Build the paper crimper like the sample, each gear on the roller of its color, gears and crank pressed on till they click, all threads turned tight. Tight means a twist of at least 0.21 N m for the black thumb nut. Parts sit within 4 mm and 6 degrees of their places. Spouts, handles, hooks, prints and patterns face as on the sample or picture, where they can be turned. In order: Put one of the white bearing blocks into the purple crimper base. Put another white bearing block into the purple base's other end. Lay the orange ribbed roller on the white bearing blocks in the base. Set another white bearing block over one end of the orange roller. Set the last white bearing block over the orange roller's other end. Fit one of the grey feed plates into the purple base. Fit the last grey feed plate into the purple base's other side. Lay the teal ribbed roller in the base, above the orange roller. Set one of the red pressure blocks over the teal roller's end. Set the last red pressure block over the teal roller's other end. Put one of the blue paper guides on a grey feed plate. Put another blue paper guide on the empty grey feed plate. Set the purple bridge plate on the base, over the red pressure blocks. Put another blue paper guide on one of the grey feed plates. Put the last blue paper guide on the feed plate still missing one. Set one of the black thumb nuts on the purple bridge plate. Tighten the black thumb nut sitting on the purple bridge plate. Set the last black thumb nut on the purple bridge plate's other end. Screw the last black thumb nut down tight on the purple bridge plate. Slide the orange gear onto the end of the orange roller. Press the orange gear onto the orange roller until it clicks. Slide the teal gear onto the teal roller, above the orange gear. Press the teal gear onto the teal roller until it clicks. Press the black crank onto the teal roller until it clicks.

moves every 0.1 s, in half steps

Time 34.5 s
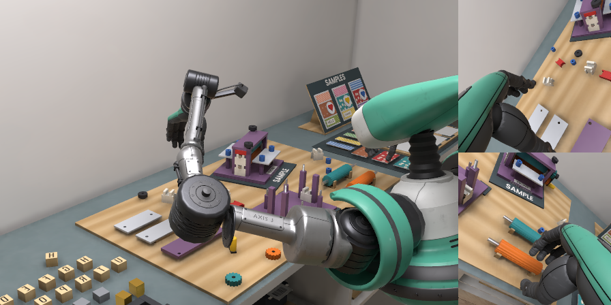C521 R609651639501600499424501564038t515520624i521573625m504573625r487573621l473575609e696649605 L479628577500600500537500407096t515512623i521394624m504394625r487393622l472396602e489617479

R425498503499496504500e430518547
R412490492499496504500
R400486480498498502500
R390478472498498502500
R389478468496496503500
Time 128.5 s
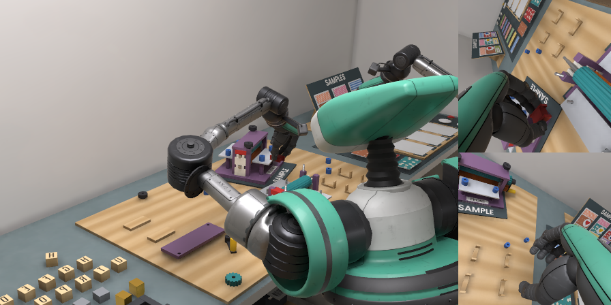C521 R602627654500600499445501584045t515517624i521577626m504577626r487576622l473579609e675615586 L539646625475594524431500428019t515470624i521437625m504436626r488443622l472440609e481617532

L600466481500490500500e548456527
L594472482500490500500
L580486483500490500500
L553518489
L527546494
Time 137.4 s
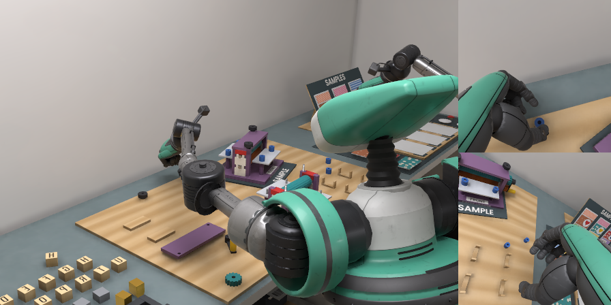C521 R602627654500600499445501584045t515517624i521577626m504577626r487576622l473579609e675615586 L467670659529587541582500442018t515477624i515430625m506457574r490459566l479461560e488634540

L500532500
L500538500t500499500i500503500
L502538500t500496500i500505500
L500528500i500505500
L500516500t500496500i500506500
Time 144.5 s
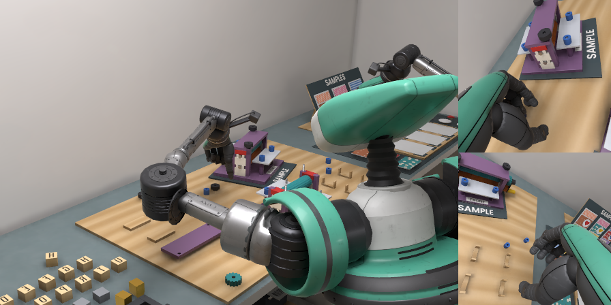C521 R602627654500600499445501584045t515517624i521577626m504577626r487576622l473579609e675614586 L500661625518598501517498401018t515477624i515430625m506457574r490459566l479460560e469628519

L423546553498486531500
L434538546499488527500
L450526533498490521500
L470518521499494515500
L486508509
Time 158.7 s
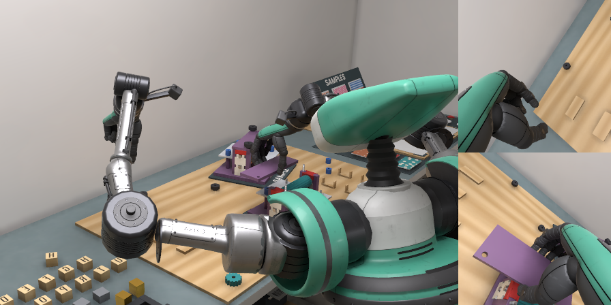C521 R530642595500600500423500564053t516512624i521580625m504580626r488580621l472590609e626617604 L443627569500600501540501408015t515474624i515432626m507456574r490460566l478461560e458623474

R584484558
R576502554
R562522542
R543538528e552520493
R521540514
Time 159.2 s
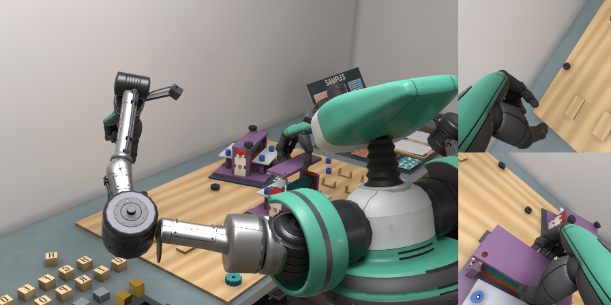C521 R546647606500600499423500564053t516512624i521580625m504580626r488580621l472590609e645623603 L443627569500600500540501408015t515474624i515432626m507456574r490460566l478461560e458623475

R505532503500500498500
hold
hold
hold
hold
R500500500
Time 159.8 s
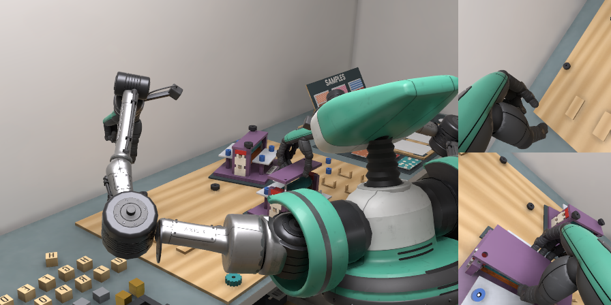C521 R546650606501600499423501564053t516512624i521580625m504580626r488580621l472590609e647624603 L443627569500600501540501408015t515474624i515432626m507456574r490460566l478461560e458623475

R502504500502496502500
R502508500
R502508500500498502500
R502508500
R502508500
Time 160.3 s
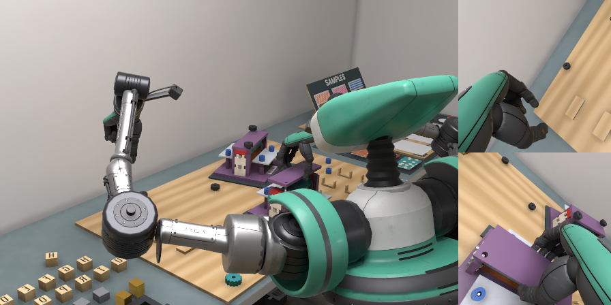C521 R546652606500600500422500562053t516512624i521580625m504580626r488580621l472590609e648626603 L443627569500600500540501408015t515474624i515432626m507456574r490460566l478461560e458623475

R500510498
R500510498
R500508500
R500508500
R500508500
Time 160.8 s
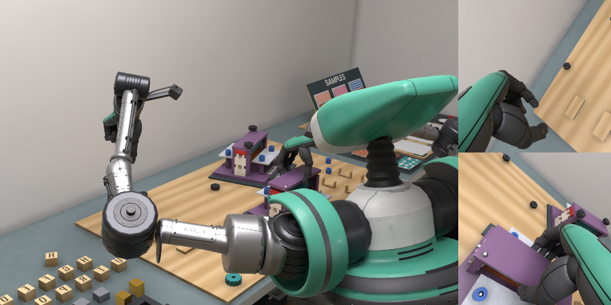C521 R546655606500600500422500562053t516512624i521580625m504580626r488580621l472590609e648627603 L443627569500600500540501408015t515474624i515432626m507456574r490460566l478461560e458623475

R502508498
R502506500
hold
hold
hold
R500500498t499511499i500495500m501496499r500498500
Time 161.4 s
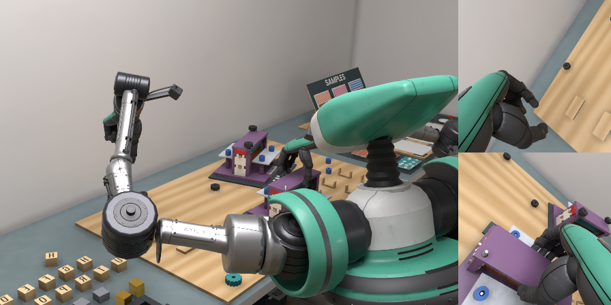C521 R546656606500600500422500562053t516512624i521580625m504580626r488580621l472590609e649628603 L443627569500600500540501408015t515474624i515432626m507456574r490460566l478461560e458623475

Rt500502500i500499500m500499500r500499500
Rt500499500i500501500m500501500r500501500l500501500
R500500500t500499500i500502500m500502500r500502500l500502499
Rt500499500i500502500m500502500r500503500l500503499
Rt500498500i500503500m500503500r500503500l500504499
Rt500494500i500506500m500506500r500506500l499507497
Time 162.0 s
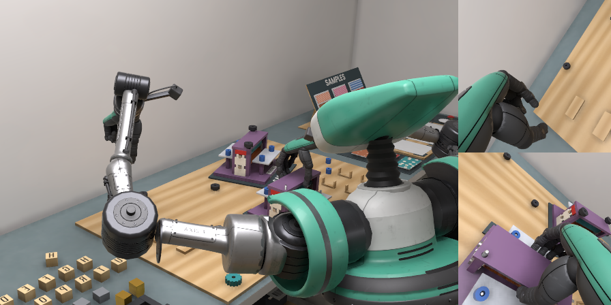C521 R546657606500600500422500562060t516509624i521584625m504584626r488584622l473592608e648628603 L443627569500600500540501408015t515474624i515432626m507456574r490460566l478461560e458623475

Rl499504498
Rt499497500r500504500l499502499
R502498498l500501500
R502488498l500501500
R502472500l500499500
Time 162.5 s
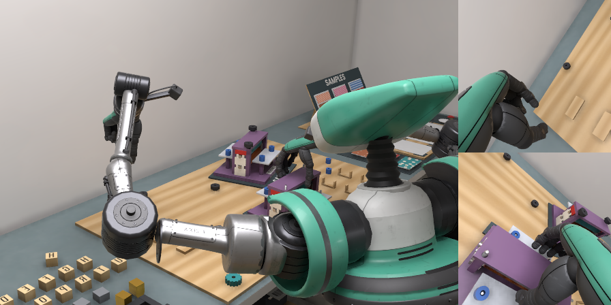C521 R546655606500600500422500562068t515505624i521588625m504588626r488589622l473593608e648628603 L443627569500600500540501408015t515474624i515432626m507456574r490460566l478461560e458623475

R500454500
R500446500
R500450500e491474498
R502462500
R502480498
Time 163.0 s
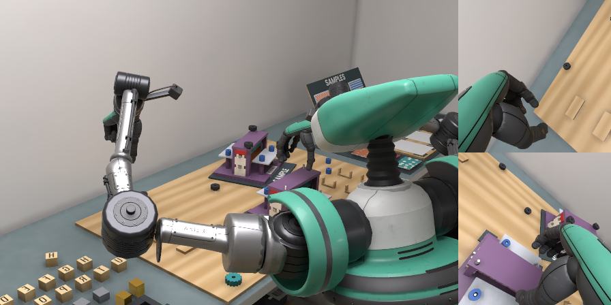C521 R546644606500600500422500562068t515505624i521588625m504588626r488589622l474587610e647623603 L443627569500600501540501408015t515474624i515432626m507456574r490460566l478461560e458623474

hold
hold
hold
R500498500
Rt500498500i499503500m500495498r500499500
Rt500493500i497508500m500478490r500484496l499498501
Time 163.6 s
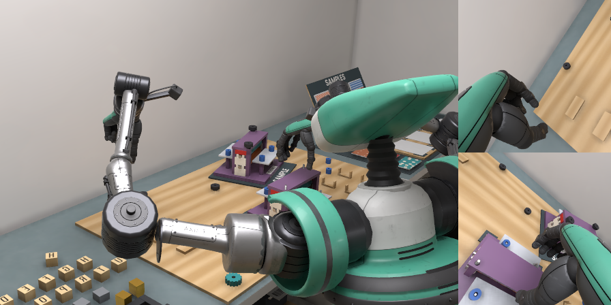C521 R546644606500600500422500562068t515504624i520590625m504585624r488588621l474587610e647622603 L443627569500600501540501408015t515474624i515432626m507456574r490460566l478461560e458623474

Rt500487500i496514500m501463472r501460479l503470497
Rt500486498i495514498m502463460r502455456l506451476
Rt500490498m503479462r502471452l505459456
Rr501490470l501483458
Rm500499491r501499490l500500474
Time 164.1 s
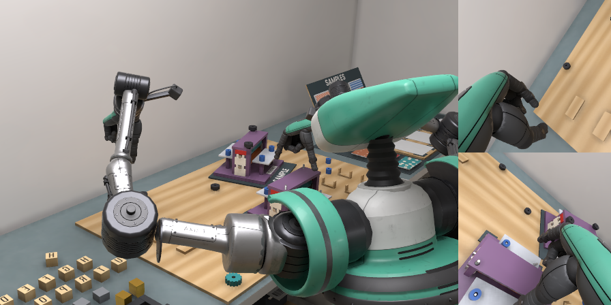C521 R546644606500600500422500562071t515488623i515606624m506544577r490540570l478538567e647622603 L443627569500600501540501408015t515474624i515432626m507456574r490460566l478461560e458623474

Rm500500496r500500498l500501492
Rt500506501i500493502r500501496l501501495
R506502509502496500500t500512502i500488502
R510504520502490500500t500516501i500484501
R519510535504484501500t500513500i500488500
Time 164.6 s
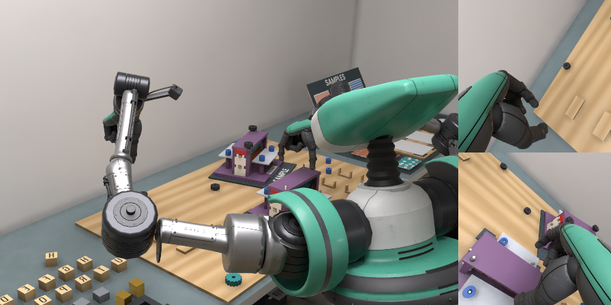C521 R548645609500600501419500558050t515502625i515591625m506544574r490540566l479539559e648623603 L443627569500600501540501408015t515474624i515432626m507456574r490460566l478461560e458623474

R524514548506478501500t500511500i500489500
R530516557506476499500t500511500i500488500
R531516559506474499500t500514500i500488500
R531516559506474499500t500512500i500488500
R531516559508474500500t500509500i500495500
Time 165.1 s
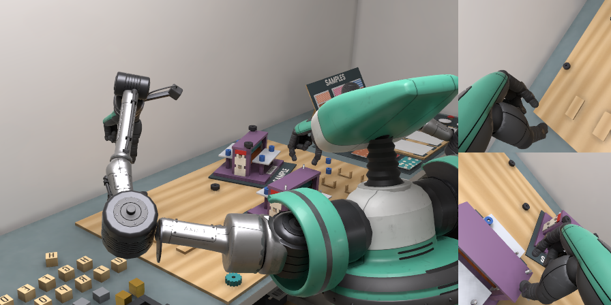C521 R555649623500600506408498539024t515520624i515574626m506544574r490540566l479539559e656629600 L443627569500600501540501408015t515474624i515432626m507456574r490460566l478461560e458623474

R530518557508474500500t500501500i500495500
R530518557508474500500t500502500
R530518557506476499500i500495499
R530520557506476499500t500501500i500499500
R531520559508474498500t500501500
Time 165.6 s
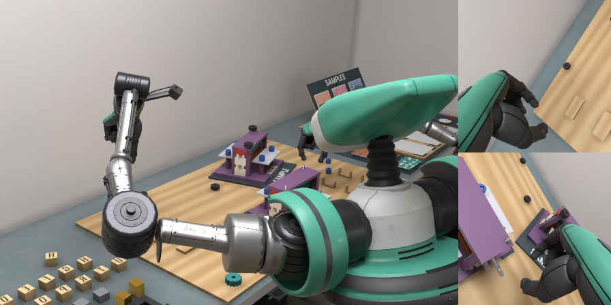C521 R563654638498599511402496517020t515522624i515570625m506544574r490540566l479539559e660633599 L443627569500600501540501408015t515474624i515432626m507456574r490460566l478461560e458623474

R531520559508474498500e502504500
R530518557508474498500
R530520557508474500500t500501500
R528522557508474500500
R528522557506474499500
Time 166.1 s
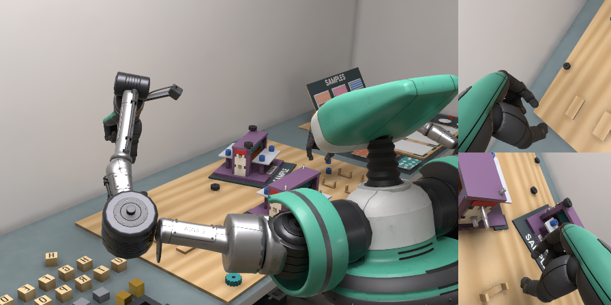C521 R570659653495598517400496494019t515523625i515570626m506544574r490540566l479539559e660635599 L443627569500600501540501408015t515474624i515432626m507456574r490460566l478461560e458623474

R530520557506474499500
R530522557508474498500
R530522557508474498500
R530524555508474498500
R530524555508474498500
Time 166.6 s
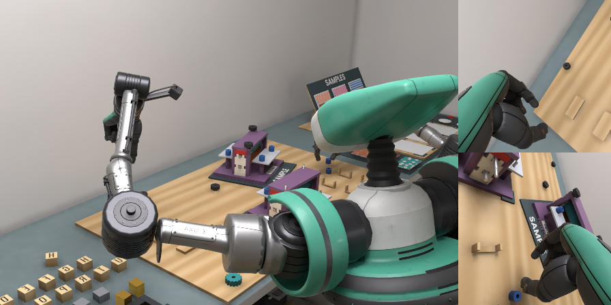C521 R578664668491597521404497471019t515523625i515571626m506544574r490540566l479539559e652637602 L443627569500600501540501408015t515474624i515432626m507456574r490460566l478461560e458623474

R528524556508476498500
R524518546506480499500
R517512533504484499500
R510506518
hold
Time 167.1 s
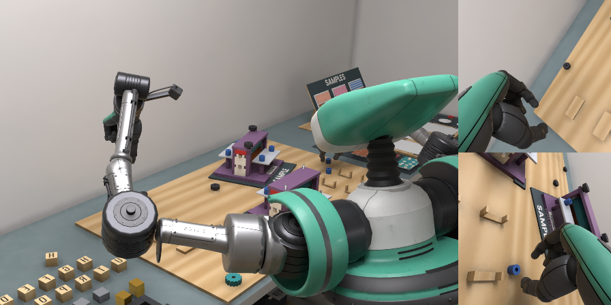C521 R582668677488597523409499458019t515523625i515570626m506544574r490540566l479539559e641636605 L443627569500600500540501408015t515474624i515432626m507456574r490460566l478461560e458623474

R502500502502500500500
hold
hold
R500508500
R502518500
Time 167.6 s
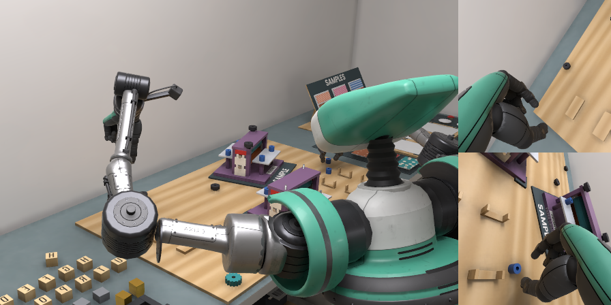C521 R582669677488597523409499458019t515523625i515571626m506544574r490540566l479539559e641637605 L443627569500600501540501408015t515474624i515432626m507456574r490460566l478461560e458623474

R502532500500500498500
R502540500t500503500i500497500
R500538500t500505500i500495500
R500528500t500505500i500494500e507506496
R500514498t500505500i500494500
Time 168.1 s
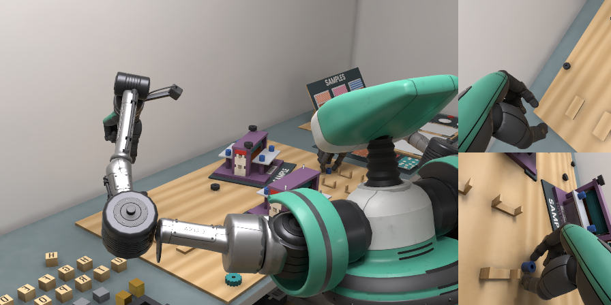C521 R582678677489597523409500458012t515528625i515565626m506544574r490540566l479539559e642640605 L443627569500600500540501408015t515474624i515432626m507456574r490460566l478461560e458623475

Rt500505500i500494500
Rt500504500i500494500
R500500500t500505500i501494500
Rt500501499i500497499
Rt500507498i501493498m500500499r500500499l500500499
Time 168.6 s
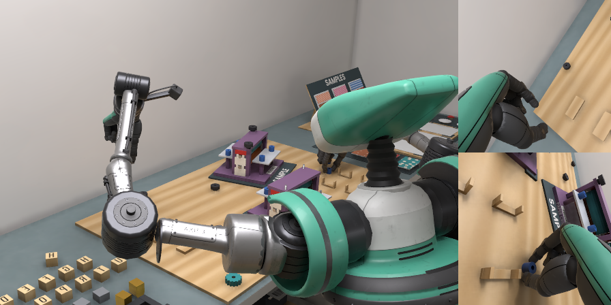C521 R582678677489597523409500458006t515531625i515560626m506544574r490540566l479539559e642640605 L443627569500600501540501408015t515474624i515432626m507456574r490460566l478461560e458623475

R500498500t501512496i502488496m500500497r500500497l500500497
R500486500t501515495i502486495
R500468498m500500497r500500497l501500497
R498444488t501515496i502486495m500500497r500500497l501501498
R495430475500496500500t501514496m500500497l501501498
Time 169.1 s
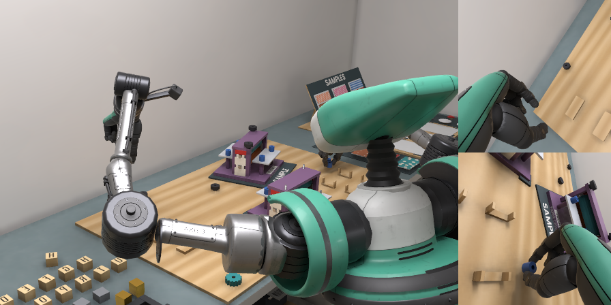C521 R582670676489597523409500458004t515533624i516559626m506544569r490540562l479540555e642638605 L443627569500600500540501408015t515474624i515432626m507456574r490460566l478461560e458623475

R489432447500490500500m500500497r500500497l500500498
R484444422500486500500
R479454406500482500500m500500497r500501497l500500498
R477454401500480500500e546492484
R477454397498480500500e538488486
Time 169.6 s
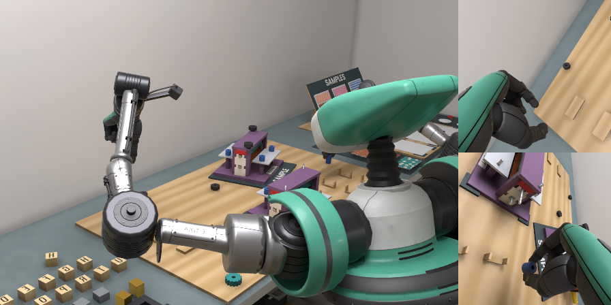C521 R577657655486596523416501445004t515533624i516559626m507544566r490541558l479540553e653636602 L443627569500600500540501408015t515474624i515432626m507456574r490460566l478461560e458623475

R477454397498482500500m500500497r500501498l500501499
R477456399498482500500
R475458399498480500500
R474464395498480500500r499501499l500501499
R474474393498480500500
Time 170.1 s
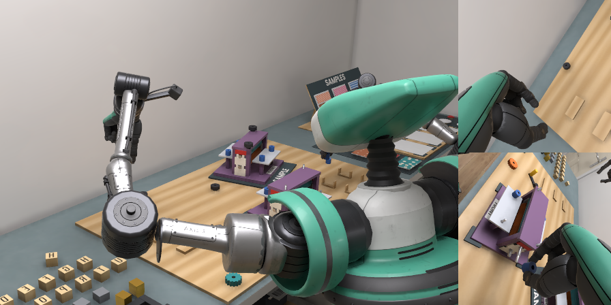C521 R570647629483597520426501432004t515533624i516559626m507545563r490542556l478542551e659634600 L443627569500600500540501408015t515474624i515432626m507456574r490460566l478461560e458623474

R476496395498480500500e511498496
R477520399498480500500e515504493
R481542416498484500500e515512493
R485552436498488502500
R490552463
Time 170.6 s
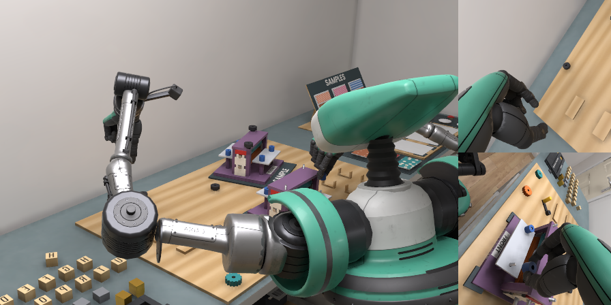C521 R565655607480597517436501423004t515533624i516559626m507545563r490542556l478542551e662635598 L443627569500600500540501408015t515474624i515432626m507456574r490460566l478461560e458623474

R495540487498496500500
R500522498
hold
hold
hold
R500502502498500502500
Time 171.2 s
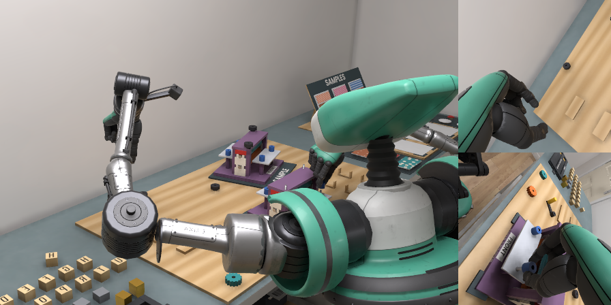C521 R565659607480597516437500422004t515533624i516559626m507545563r490542556l478542551e663637597 L443627569500600501540501408015t515474624i515432626m507456574r490460566l478461560e458623474

R500504502496500503500
R500508502496500503500
R500510500
R500510500498500500500
R500510498
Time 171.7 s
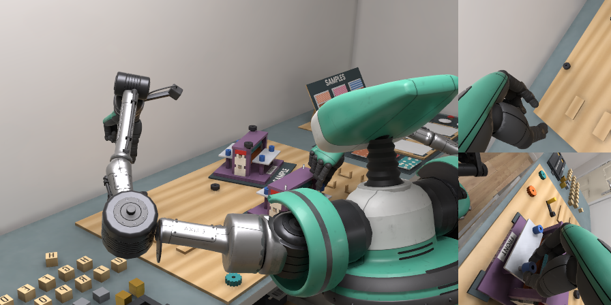C521 R565661607479597514437498422004t515533624i516559626m507545563r490542556l478542551e664638597 L443627569500600500540501408015t515474624i515432626m507456574r490460566l478461560e458623474

R500510498
R500512500
R502510500t501507498i501493498
R502510500t499500500i500499500
R500508500t500499500i500501500
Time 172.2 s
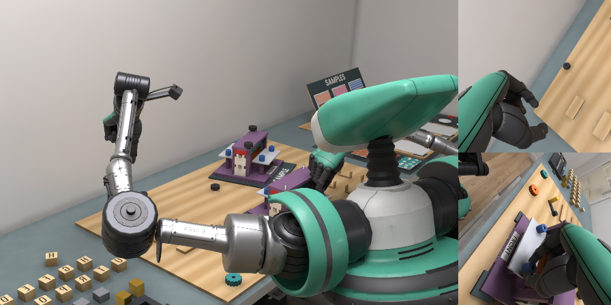C521 R565664607479597514437497422005t515532624i515560626m507545563r490542556l478542551e664639597 L443627569500600501540501408015t515474624i515432626m507456574r490460566l478461560e458623474

Rt500498500i500501500
Rt500498500i500502500
Rt500497500i499503500
Rt500494500i499507499m500500503r500500503l501498502
Rt500496500m500499504r500499504l501498503
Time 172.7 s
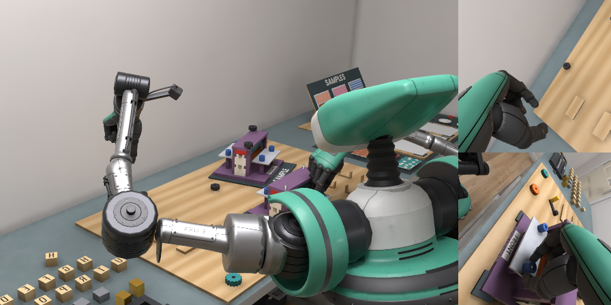C521 R565664607479597514437497422011t515528624i515564626m507544563r490542557l478541551e664639597 L443627569500600500540501408015t515474624i515432626m507456574r490460566l478461560e458623474

Rm500499508r501497504l501498506
Rr500499505
R500494500l500499503
R502480500m500500502r500501503l500500502
R502462502500502500500t500498500i500501500m499500502r500500502l500500502
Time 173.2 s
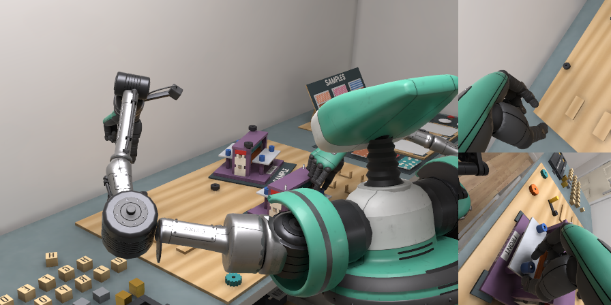C521 R565663607479597514437497422015t515525624i515569625m507543571r490541563l478539558e664639597 L443627569500600500540501408015t515474624i515432626m507456574r490460566l478461560e458623474

R504440511500506500500m499500502r500500502
R506432527500512500500m500500502r500500502e493474506
R511448551500524500500
R515470572500534500500m500501501
R519484584500540500500
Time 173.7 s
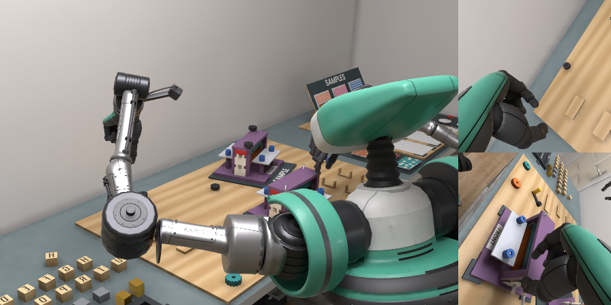C521 R567650616481597517426497433018t515524624i515570625m507543574r490541566l478539559e663635597 L443627569500600501540501408015t515474624i515432626m507456574r490460566l478461560e458623475

R520492586502540500500
R518500586502540498500
R516506587502542498500
R515514585502542500500
R517520584502540500500
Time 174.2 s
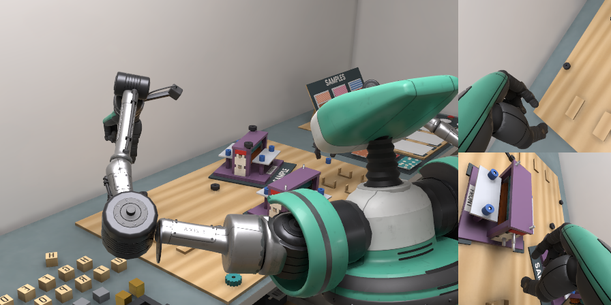C521 R572651639489597522407498464018t515524624i515570625m506544574r490541566l478539559e663634597 L443627569500600501540501408015t515474624i515432626m507456574r490460566l478461560e458623475

R517524584502540500500e498496500
R516526587502542500500
R518524586502542500500
R517526584502540500500
R515526585502540500500
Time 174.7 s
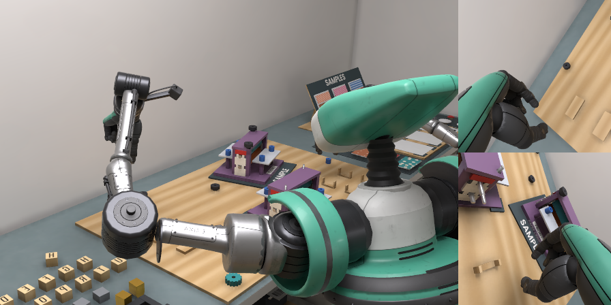C521 R577657661498597525400499499018t515524624i515570625m506544574r490541566l478539559e661634598 L443627569500600500540501408015t515474624i515432626m507456574r490460566l478461560e458623474

R515526585502542500500
R515526585502542498500
R515526585502540498500
R516526587502540500500
R515524585502540500500e456494515
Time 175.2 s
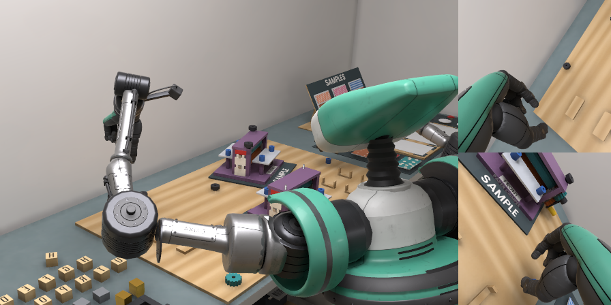C521 R582663683508597523406500535018t515524624i515570625m506544574r490541566l478539559e653635602 L443627569499600501540501408015t515474624i515432626m507456574r490460566l478461560e458623474

R514522579502538500500
R512518569504532499500
R509516551502524500500
R505508534502516500500
hold
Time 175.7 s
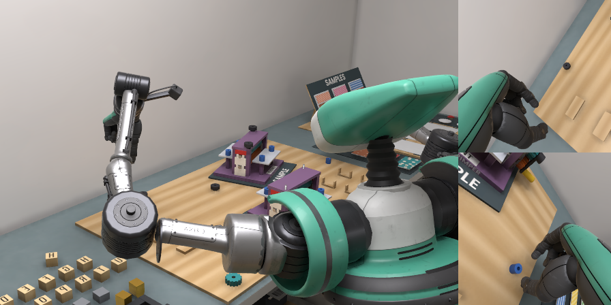C521 R585668698514597520418500557018t515524624i515570625m506544574r490541566l478539559e642634605 L443627569500600500540501408015t515474624i515432626m507456574r490460566l478461560e458623475

R501500504
hold
R500500500
R498502498
R498512498
R500522500500502498500
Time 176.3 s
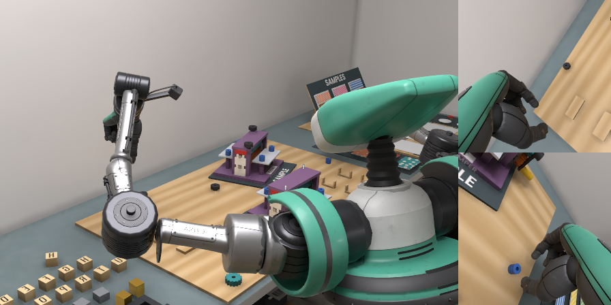C521 R585669699514597521418499558018t515524624i515570625m506544574r490541566l478539559e641635605 L443627569500600500540501408015t515474624i515432626m507456574r490460566l478461560e458623475

R500536500
R500542498t500504500i500497500
R500538498t500505500i500496500
R500526500t500505500i500496500
Rt500504500i500495500
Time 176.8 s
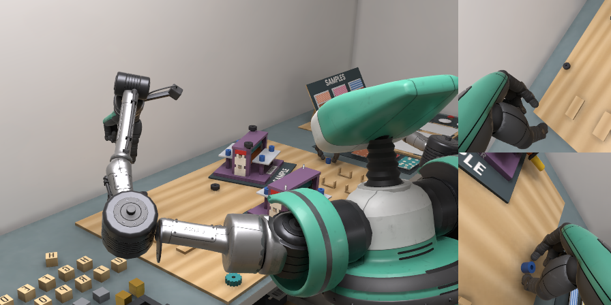C521 R585678699515597521419500559012t515528624i515567625m506544574r490541566l478539559e642638605 L443627569500600500540501408015t515474624i515432626m507456574r490460566l478461560e458623475

Rt500504500i500495500
Rt500504500i500495500
Rt500504500i501495500
Rt500504500i501495500
Rt501503499i501496499
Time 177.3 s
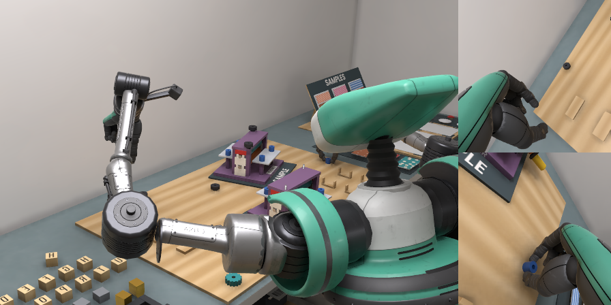C521 R585678699515597521419500559006t515532625i516562626m506544574r490541566l478539559e642638605 L443627569500600501540501408015t515474624i515432626m507456574r490460566l478461560e458623475

Rt501509497i501491497m500500498r500500498l501500498
Rt502514495i502487495m500500497r500500497
R500496500m500500497l501500497
R500482500t502515496i502487496m500500497r500500497
R499466496m500500497r500500497l501500498
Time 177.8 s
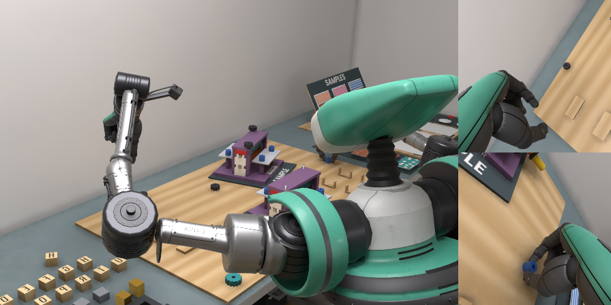C521 R585677699515597521419500559004t515533624i516560625m506544571r490540563l479539556e642638605 L443627569500600500540501408015t515474624i515432626m507456574r490460566l478461560e458623475

R493446485500506500500t502514496m500500497l500500498
R483438469502516500500m500500497r500500497l500500498e522470496
R471450447500526500500
R461466432500534500500m500500497r500501497l500501498
R456476425500536500500
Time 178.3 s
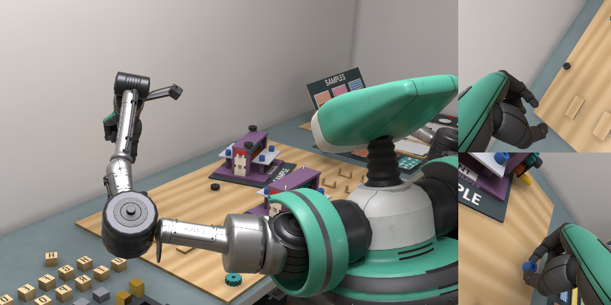C521 R580665689519596518429500571004t515534624i516561625m506544567r490541559l479540553e646632604 L443627569500600501540501408015t515474624i515432626m507456574r490460566l478461560e458623475

R456476423500538500500m500500497r500501498l500501498
R456476423498540500500
R456476423498540502500e478480504
R453476422500538500500m500501499r499501499l500501499e470478504
R456476423500538500500e460478506
